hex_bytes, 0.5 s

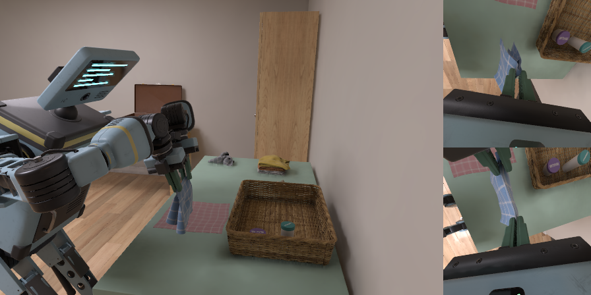R -130 363 905, 29 94 20, 94 -25 -22, 3. L -112 362 1002, 21 95 -22, 95 -25 -17, 9. Base. Camera 622, 0 25 97, 100 -1 0

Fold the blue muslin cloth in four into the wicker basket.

800800800800800800FFF800800800800800800F3DA6CB35800
